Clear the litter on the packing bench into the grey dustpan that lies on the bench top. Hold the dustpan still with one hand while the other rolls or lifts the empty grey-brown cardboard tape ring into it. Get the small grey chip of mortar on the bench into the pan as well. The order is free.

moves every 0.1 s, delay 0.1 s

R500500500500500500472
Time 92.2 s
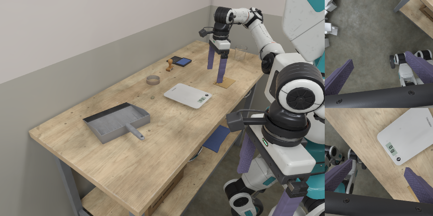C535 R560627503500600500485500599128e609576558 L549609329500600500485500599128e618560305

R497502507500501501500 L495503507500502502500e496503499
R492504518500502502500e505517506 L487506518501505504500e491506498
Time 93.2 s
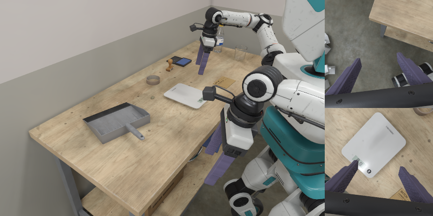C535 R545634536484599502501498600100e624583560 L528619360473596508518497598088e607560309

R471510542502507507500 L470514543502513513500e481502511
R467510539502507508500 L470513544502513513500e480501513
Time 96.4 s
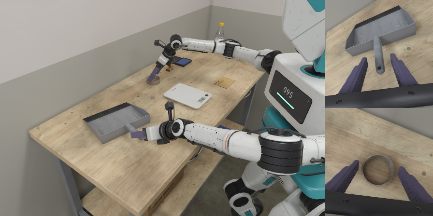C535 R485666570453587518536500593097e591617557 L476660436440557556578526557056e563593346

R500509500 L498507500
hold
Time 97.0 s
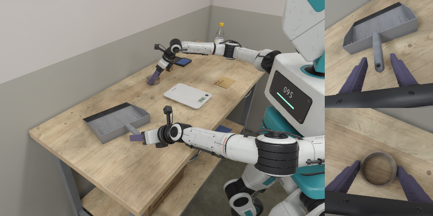C535 R485671570453587518536500593091e591617557 L475663435440557556578526557056e562595347

hold
R500500500500500500497 L500500500500500500465
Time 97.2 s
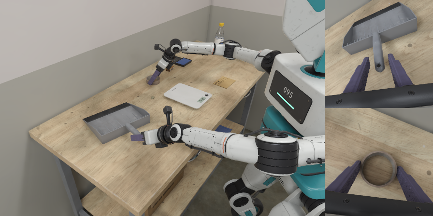C535 R485671570453587518536500593088e591617557 L475663435440557556578526557035e562595347

hold
R500500500500500500497
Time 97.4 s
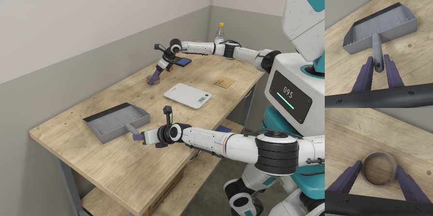C535 R485671570453587518536500593085e591617557 L475663435441557556578525557027e562595347

hold
R500498500
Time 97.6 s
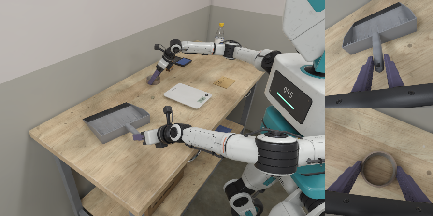C535 R485671570453587518536500593084e591617557 L475663435441557556578525557026e562595347

R500488500
R500477500
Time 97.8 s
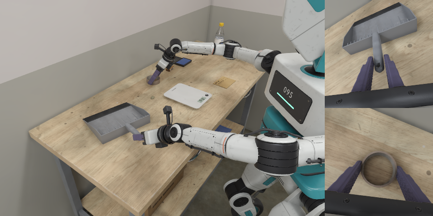C535 R485670570454587518536500593084e591617557 L475663435441557556578525557026e562595347

R500469498
R499468496
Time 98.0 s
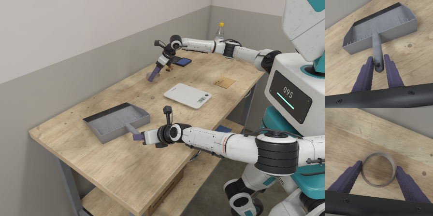C535 R485664570453587518536500593084e591616557 L475663435441557556578525557026e562595347

R497475494
R496484493
